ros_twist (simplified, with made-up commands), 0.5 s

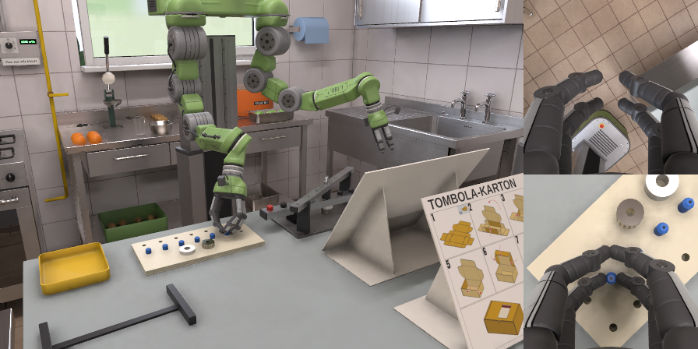R 514 -367 38, 29 -40 -87, -82 -58 0, 0, tips 18 -6 146, 18 5 146, -18 13 146, -18 -13 146. L 499 408 139, 24 24 -94, 71 -70 1, 17, tips 18 16 146, 18 -17 147, -18 -16 147, -18 17 147. Base. Camera 1433 -992 554, -73 61 -31, 64 77 -1

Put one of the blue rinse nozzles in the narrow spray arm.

right_twist: {linear: {x: 0.048, y: 0.023, z: 0.097}, angular: {x: 0.00, y: 0.00, z: 0.02}}
right_gripper: {position: 0.000}
right_thumb: {thumb_x: 0.000, thumb_y: -0.029, thumb_z: 0.013}
right_index: {index_x: 0.000, index_y: 0.039, index_z: 0.021}
right_middle: {middle_x: 0.000, middle_y: 0.036, middle_z: 0.019}
right_ring: {ring_x: 0.000, ring_y: -0.036, ring_z: 0.019}
left_twist: {linear: {x: 0.000, y: 0.000, z: 0.000}, angular: {x: 0.00, y: 0.00, z: 0.00}}
left_gripper: {position: 0.017}
left_thumb: {thumb_x: 0.000, thumb_y: 0.000, thumb_z: 0.000}
left_index: {index_x: 0.000, index_y: 0.000, index_z: 0.000}
left_middle: {middle_x: 0.000, middle_y: 0.000, middle_z: 0.000}
left_ring: {ring_x: 0.000, ring_y: 0.000, ring_z: 0.000}
cmd_vel: {linear: {x: 0.000, y: 0.000}, angular: {z: 0.000}}
